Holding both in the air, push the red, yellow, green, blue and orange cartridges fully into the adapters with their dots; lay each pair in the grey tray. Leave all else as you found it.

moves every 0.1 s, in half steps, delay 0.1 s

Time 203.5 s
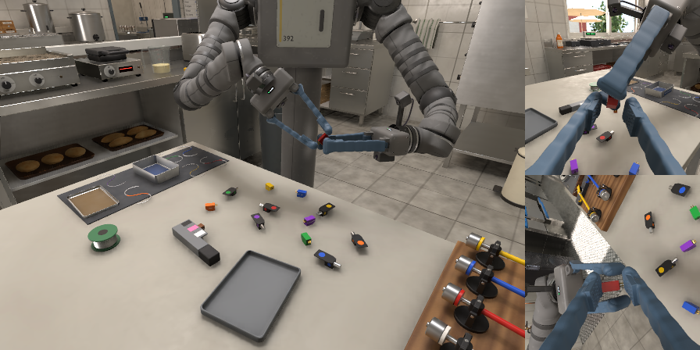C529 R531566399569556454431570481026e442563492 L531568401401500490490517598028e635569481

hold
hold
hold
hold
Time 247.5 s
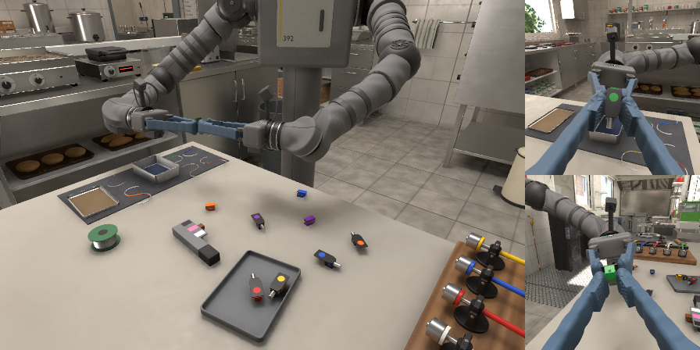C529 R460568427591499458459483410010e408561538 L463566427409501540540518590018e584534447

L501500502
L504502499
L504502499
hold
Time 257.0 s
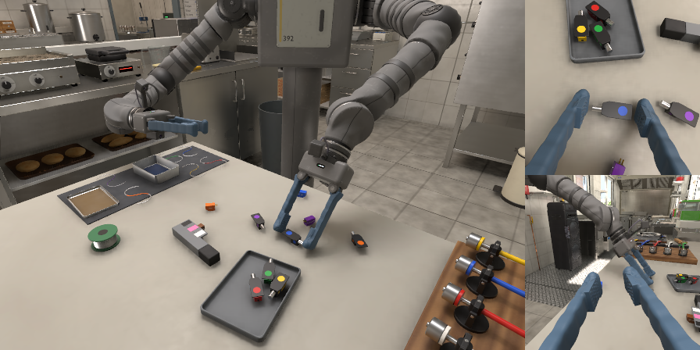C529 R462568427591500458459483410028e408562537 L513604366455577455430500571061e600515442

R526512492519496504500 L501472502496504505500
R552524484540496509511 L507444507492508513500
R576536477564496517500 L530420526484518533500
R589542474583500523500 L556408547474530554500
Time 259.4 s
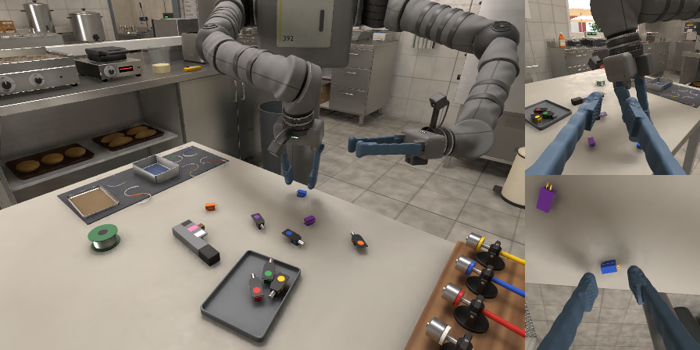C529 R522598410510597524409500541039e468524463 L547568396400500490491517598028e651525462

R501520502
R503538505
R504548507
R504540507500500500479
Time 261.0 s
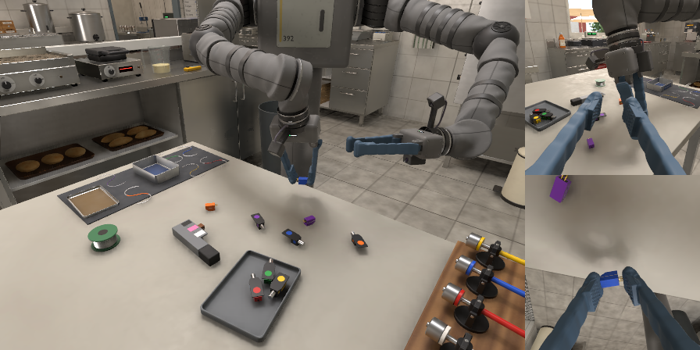C529 R523594410521595523406513530026e463524464 L545568397400500490490517598028e651525461

R498386472474450426500 L441500516e485520496
R501388470469454429500 L445500515
R520406472470462438500 L457500512
R538430477475472452500 L466500511
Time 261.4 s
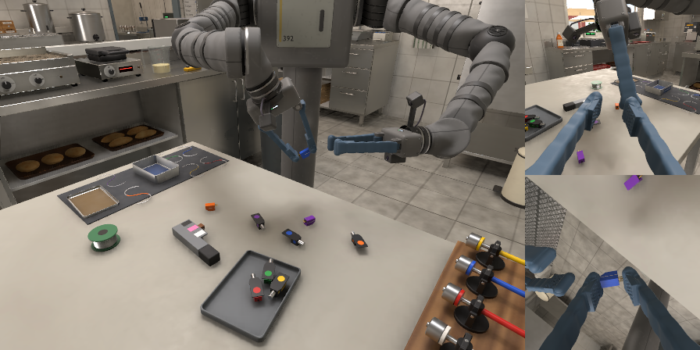C529 R522574405552583522416554498026e452523466 L535568399400500490491517598028e648528460

R549468486484484470500 L479498505
R546496493
R530508499
hold
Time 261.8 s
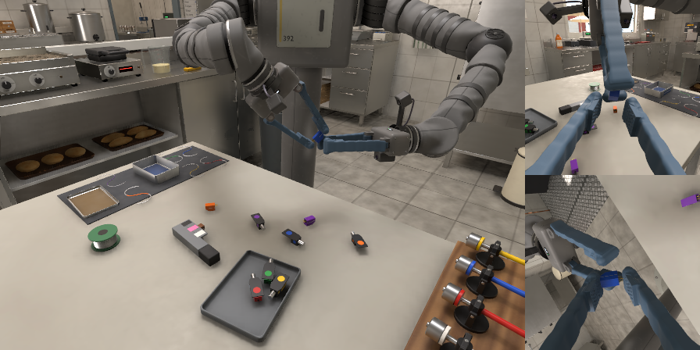C529 R529566402566572520430569481026e454524466 L531568401400500490491517598028e647529460

hold
hold
L500500500
R498502501 L500500500500500500472
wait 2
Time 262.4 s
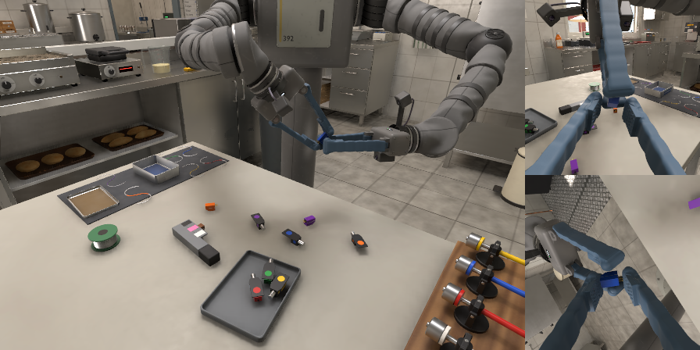C529 R531566402567572520431570481026e455525466 L530568401400500490490517598028e647529460

hold
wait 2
R500500500500500500515
hold
hold
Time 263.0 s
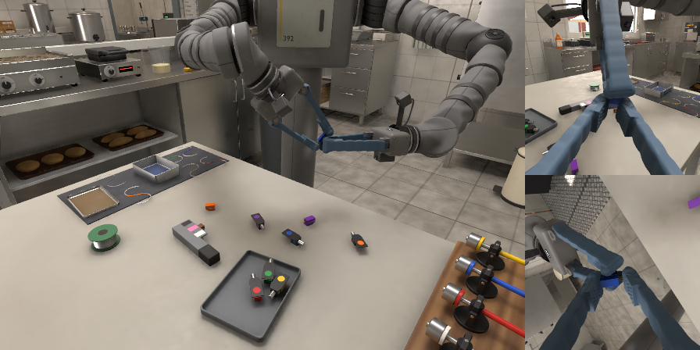C529 R531567402567572520431570481026e455525466 L530568401400500490490517598010e647529460

hold
hold
hold
R496498498
R479486487496498501500
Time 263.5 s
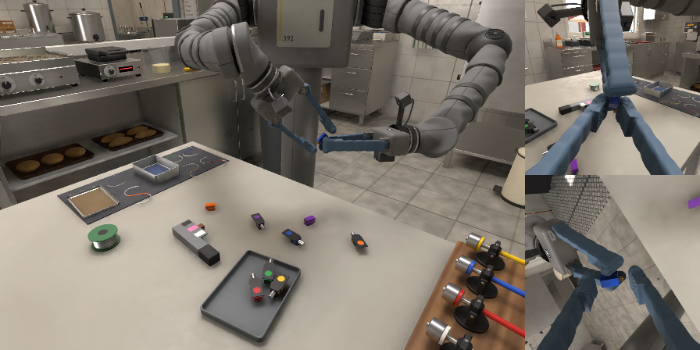C529 R531567402567572520431570481041e455525466 L530568401400500490491517598010e647529460

R459482472487498502500
R447514439462494509500
R445558412438488516490
R452592394419482523500
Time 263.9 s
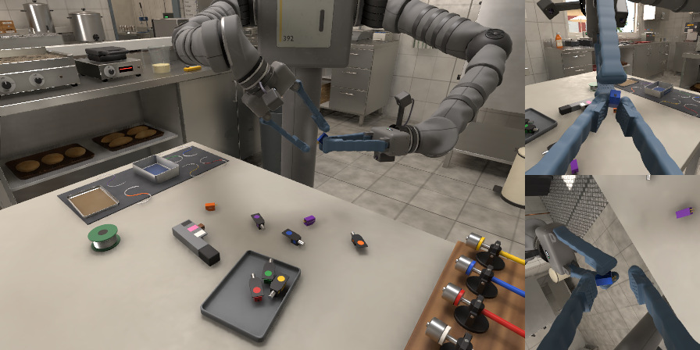C529 R525565398565574515430567474041e453522466 L530568401400500490491517598010e647529460

R457606391409480530500
R464606394410480535500
R470602402418482536500
R477588416436486534500
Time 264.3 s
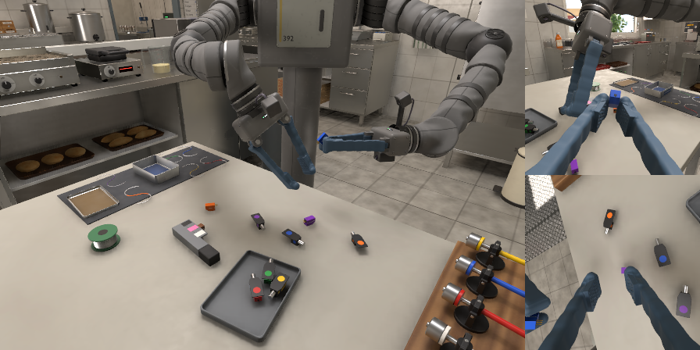C529 R518582380553583483427534440031e451529468 L530568401400500490490517598010e647529460

R482570435455490526500
R489544459474494515500
hold
hold
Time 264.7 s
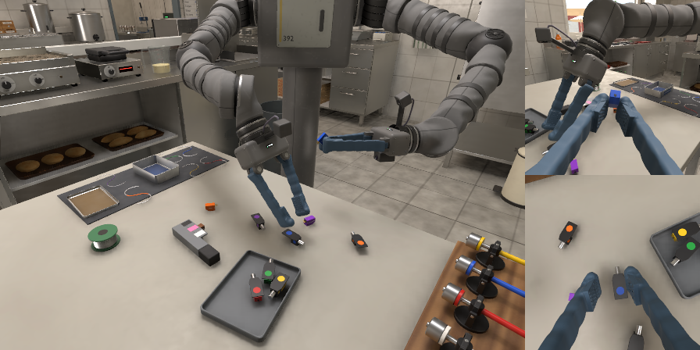C529 R514595367542582461430502429031e454535469 L530568400400500490490517598010e647529460

hold
hold
hold
R505520497
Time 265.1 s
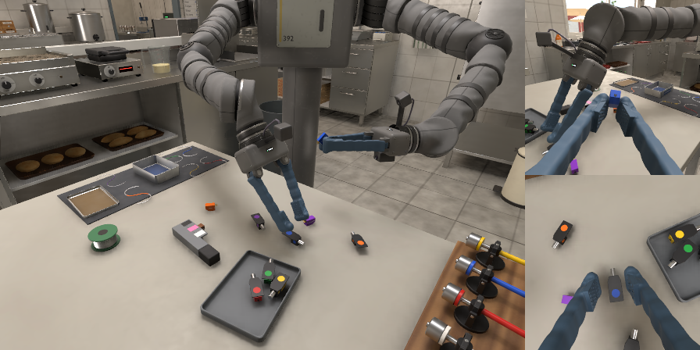C529 R514596367541582460430500429031e454535469 L530568401400500490491517598010e647529460

R509538492
R512546492
R509538492500502500468
R507524496
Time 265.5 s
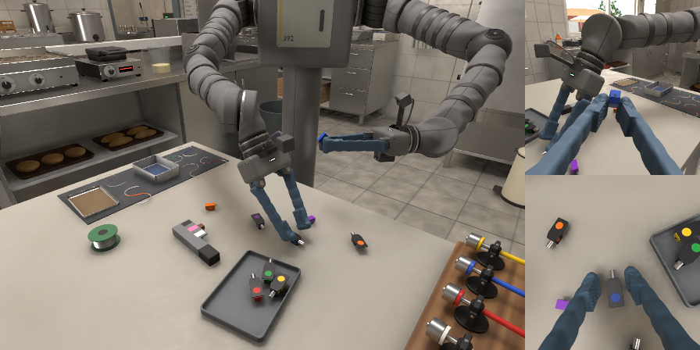C529 R515602366541582460430500429031e458537469 L530568400400500490490517598010e647529460

hold
hold
hold
hold
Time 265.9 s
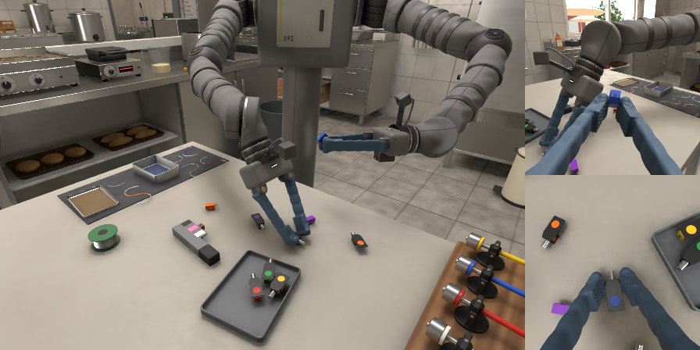C529 R516604365541582460429500430019e460538469 L530568401400500490491517598010e647529460

R500496500
R498480501503504498500e493498500
R499458506509514496500
R499446520523536487500
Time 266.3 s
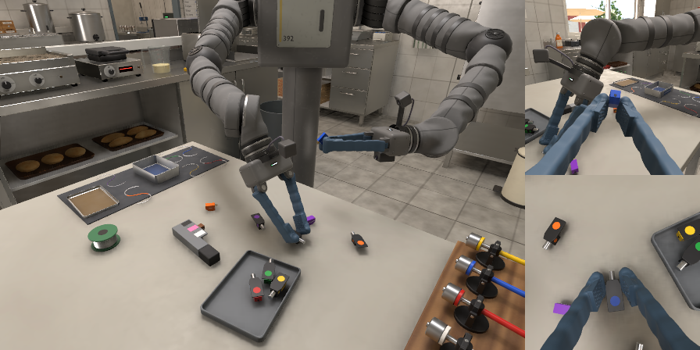C529 R516602365541582460428501431018e460538469 L530568400400500490491517598010e647529460

R500442536535558481500
R499452549546576476500
R500458553551584475500
R500464553551588475500
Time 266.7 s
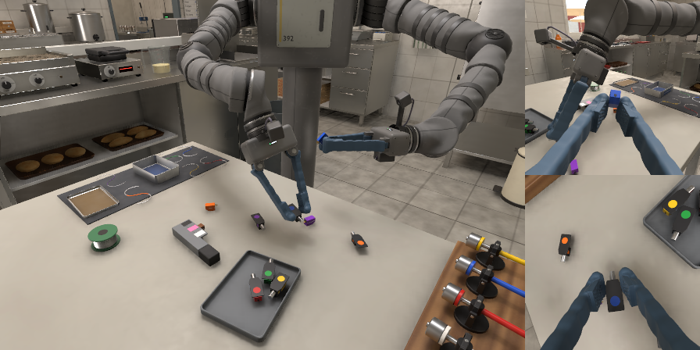C529 R516593371537586463410522462018e454535469 L530568401400500490491517598010e647529460

R499468552550590478500
R500472550549592479500e493496500
R500472550547594480500
R502474552546596483500
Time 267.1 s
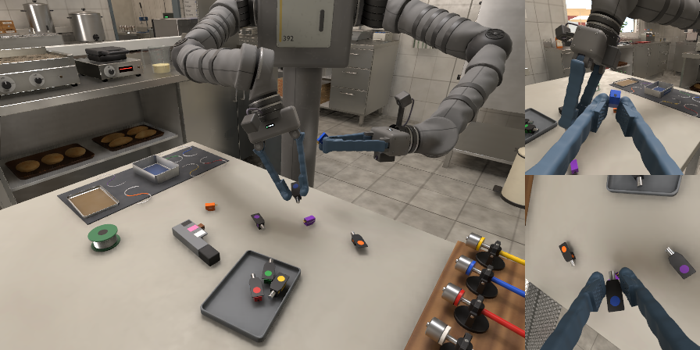C529 R516587380531590471410538522018e450533470 L530568401400500490491517598010e647529460

R502472552543596485500
R504470553543596488500
R505466554541596489500e498478494
R509462556538594491500e499472491
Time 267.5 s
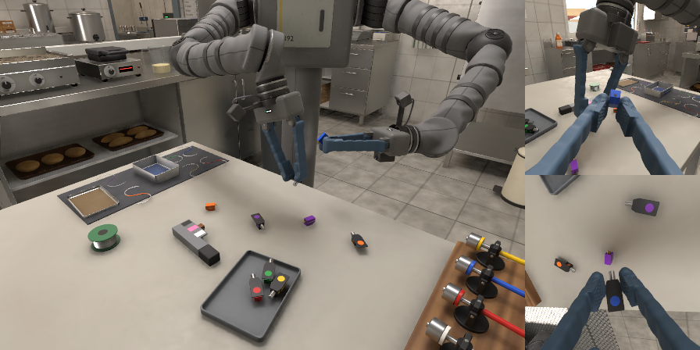C529 R516582389525594478443532575018e450533470 L530568401400500490491517598010e647529460

R515458555534588494500e498462489
R522460543524564496500e504462488
R526462528515538497500
R522476514
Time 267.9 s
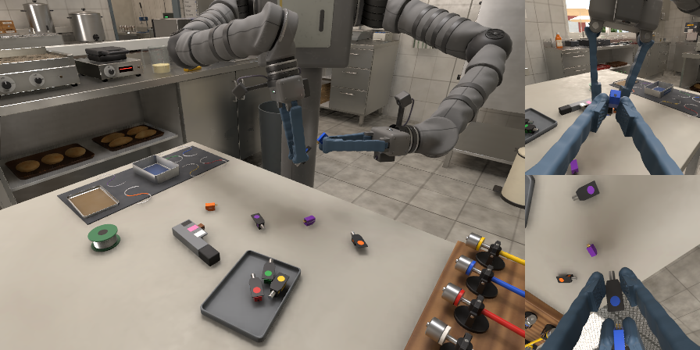C529 R519575398520597485485518597018e449527468 L530568401400500490491517598010e647529460

R511488505504506499500
hold
hold
hold
